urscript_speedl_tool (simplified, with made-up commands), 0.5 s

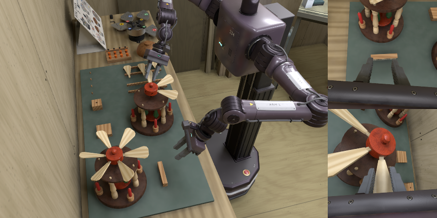R -66 892 1059, -32 74 -59, -84 -51 -19, 30. L 52 930 660, -61 79 -6, -9 0 100, 37. Base. Camera 1127, 0 72 69, 100 0 0

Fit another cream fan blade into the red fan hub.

right: speedl(in_tool([0.022, -0.036, -0.010, -0.26, -0.33, 0.53]), a=5)
right: rq_move(255)
left: speedl(in_tool([0.000, -0.001, 0.000, 0.00, 0.00, 0.00]), a=5)
left: rq_move(168)
set_base([0.000, 0.000, 0.000])
